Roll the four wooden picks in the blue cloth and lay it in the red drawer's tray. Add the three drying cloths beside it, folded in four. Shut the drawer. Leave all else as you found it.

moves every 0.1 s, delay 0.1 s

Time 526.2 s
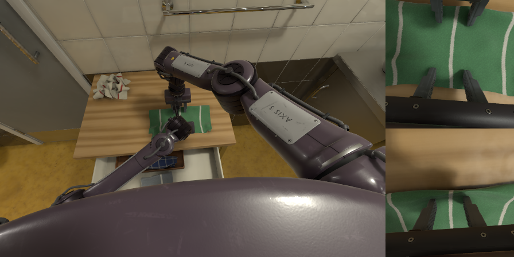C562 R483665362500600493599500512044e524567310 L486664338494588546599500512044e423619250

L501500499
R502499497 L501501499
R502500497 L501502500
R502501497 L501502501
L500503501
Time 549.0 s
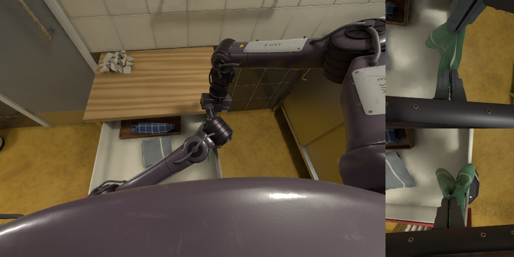C562 R518653339487594468598518511002e576551317 L520652320506594534599490511002e442621254

R500505499 L501506499
L500501499
hold
hold
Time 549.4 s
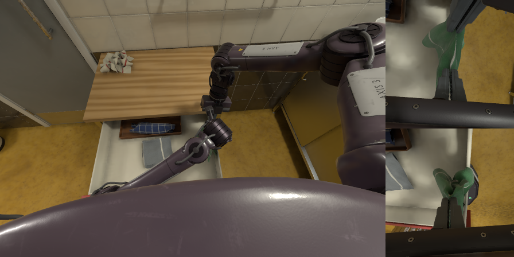C562 R519654339487594468598518511002e576552317 L521654320506594533599489511002e443621253

hold
hold
R499498500 L498499499
hold
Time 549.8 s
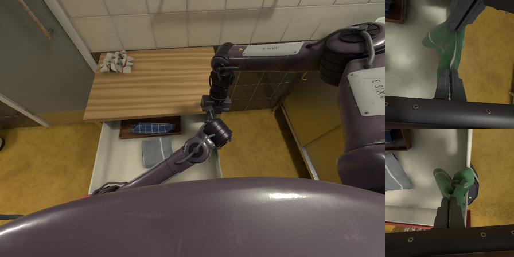C562 R519654339487594468598518511002e576552317 L521654320506594533599489511002e443621253

hold
hold
hold
hold
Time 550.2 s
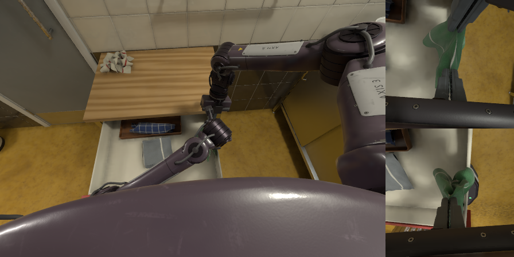C562 R518654340487594468598518511002e576552317 L520654320506594533599489511002e443621253

hold
hold
R499502498 L499501499
R498505498499500500500 L499504499
R498507499 L498508498
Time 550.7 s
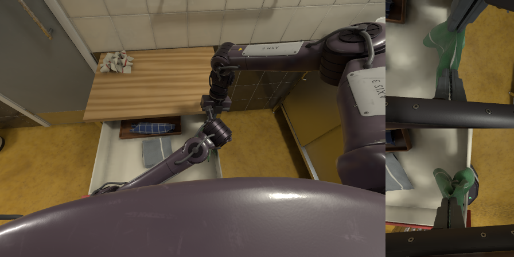C562 R518655339487594468598518511002e575553318 L520654320506594533599489511002e443621253

R497509499 L497510498
R495511498 L495511498
R494512497 L494511498500500499500
R492512498500500500500 L493512498
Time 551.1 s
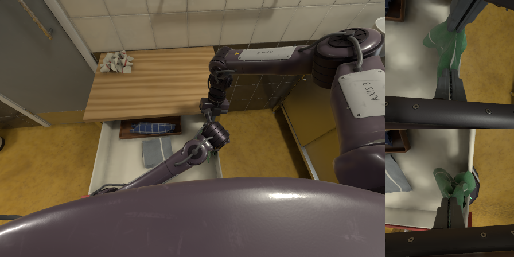C562 R517660339487593467598518511002e573556318 L519659320506594533599489511002e441622251

R491512498 L492512498
R491511498 L490512498
R489511497 L489511498500501499500
R486511497 L487511498
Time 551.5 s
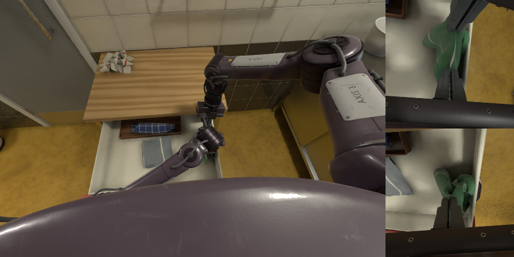C562 R513665339487593466598518511002e568560318 L515665319507594533599489511002e438623247

R483511497500500500500 L483511497500500499500
R483511497 L482511497
R483511498 L482511497500500499500
R484511498 L484511498
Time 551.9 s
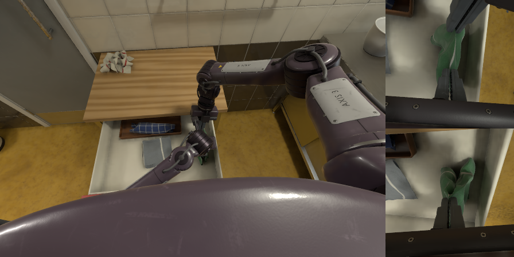C562 R506671338487593466598518511002e561564319 L508670319509594533599487511002e434623241

R485510497 L485511498501500499500
R486510497e480506500 L486510498501500499500
R487510498 L487510498500500498500
R487510498 L488510498
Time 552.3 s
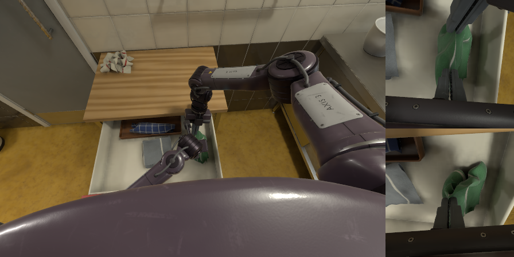C562 R500676337487593466598517511002e553567318 L502675318510594534598485511002e431623235

R488511497 L488511497500499499500
R488511498 L488511498
R488511498 L488512498500500499500
R488512497 L487512498500500498500
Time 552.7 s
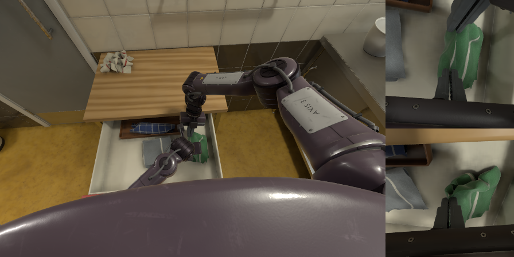C562 R494681336487593466598518511002e546572316 L497680318512594533598484511002e430623231

R489512498 L488513497
R489512498 L489513497501500499500
R490512498 L489512498
R491511498 L490511498500500499500
